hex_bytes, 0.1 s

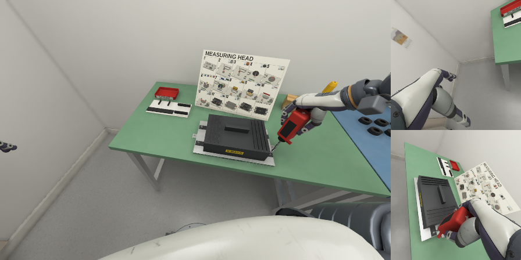R 320 314 292, -2 100 -3, -57 1 82, 35, tips 22 20 124, 23 71 126, 5 69 125, -11 43 56, -22 41 51. L -521 320 155, -1 100 0, 42 0 -91, 96, tips 15 12 123, 23 -106 124, 7 -106 126, -10 -41 66, -22 -39 59. Base. Head -13 49. Camera 508, 0 76 66, 100 0 0

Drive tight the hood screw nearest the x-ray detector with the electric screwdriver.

7FC80581E800800800CC781380C802800800800800800800800800800800800800800800800800800800000800800800800800800800800800800800800800800800800800800800800
